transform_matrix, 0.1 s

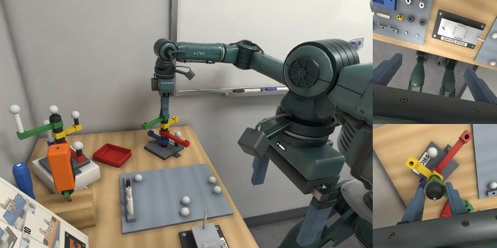R 462 -496 167, 0 -1 -100, 10 99 -1, 37. L 414 78 271, 0 0 -100, 0 -100 0, 110. Base. Camera 645 306 555, -28 -84 -47, -96 29 5
right matrix: -0.995 0.103 0.005 0.462 0.103 0.995 -0.007 -0.496 -0.006 -0.006 -1.000 0.167; gripper: 0.037
left matrix: 1.000 0.000 0.000 0.414 0.000 -1.000 0.000 0.078 0.000 0.000 -1.000 0.271; gripper: 0.110
base: 0.000 0.000 0.000

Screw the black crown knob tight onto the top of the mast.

right matrix: -0.998 0.058 0.005 0.462 0.058 0.998 -0.007 -0.496 -0.006 -0.006 -1.000 0.167
